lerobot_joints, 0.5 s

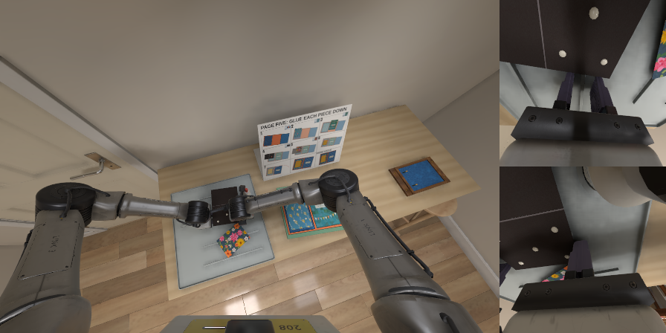R joints 59 8 -113 95 55 -70 91, 325 34 23, -1 -1 -100, 15 -99 1, 0. L joints 62 41 -120 114 -135 61 -170, 313 188 23, 1 1 -100, -99 -15 -1, 30. Torso joints 536. Base. Head 0 66. Camera 220 0 802, 41 0 -91, 0 -100 0
{"right_j1.pos": 58.8, "right_j2.pos": 8.5, "right_j3.pos": -113.1, "right_j4.pos": 95.3, "right_j5.pos": 54.8, "right_j6.pos": -69.8, "right_j7.pos": 91.2, "right_grip.pos": 0, "left_j1.pos": 61.7, "left_j2.pos": 40.8, "left_j3.pos": -119.5, "left_j4.pos": 113.8, "left_j5.pos": -135.3, "left_j6.pos": 60.6, "left_j7.pos": -169.6, "left_grip.pos": 32, "t1.pos": 535.9, "forward.pos": 0.0, "left.pos": 0.0, "turn_left.pos": 0.0, "pan.pos": -0.1, "tilt.pos": 65.8}

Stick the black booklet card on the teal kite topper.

{"right_j1.pos": 61.2, "right_j2.pos": 9.5, "right_j3.pos": -111.2, "right_j4.pos": 100.2, "right_j5.pos": 56.5, "right_j6.pos": -72.9, "right_j7.pos": 92.6, "right_grip.pos": 0, "left_j1.pos": 64.7, "left_j2.pos": 42.6, "left_j3.pos": -118.7, "left_j4.pos": 119.0, "left_j5.pos": -133.4, "left_j6.pos": 63.5, "left_j7.pos": -168.9, "left_grip.pos": 32, "t1.pos": 535.9, "forward.pos": 0.1, "left.pos": -0.2, "turn_left.pos": 0.0, "pan.pos": -0.1, "tilt.pos": 65.8}
